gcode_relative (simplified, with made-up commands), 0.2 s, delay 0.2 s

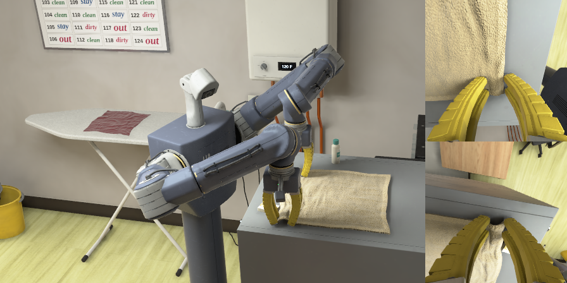R 566 -290 9, 0 0 -100, -91 -41 0, 26. L 460 -51 9, 0 0 -100, -91 -41 0, 32. Camera 1333 -1443 946, -59 68 -44, 78 62 -8

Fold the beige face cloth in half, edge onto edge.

T1 G91 G1 X5.7 Y2.5 Z-1.4 A0.2 B-0.2 C0.0 S15.9
T2 G91 G1 X5.5 Y2.5 Z-0.9 A0.0 B-0.2 C0.0 S13.9
